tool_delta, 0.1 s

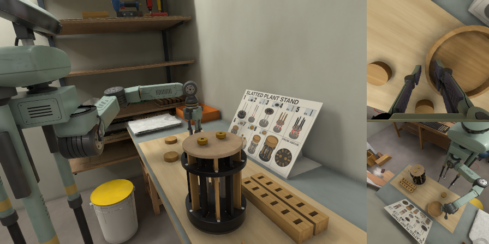R 21 404 1002, 1 100 0, 78 -1 -62, 30. Base. Camera 1272, -3 31 95, 100 9 0

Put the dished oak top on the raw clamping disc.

R499500500500500500470 B500500500
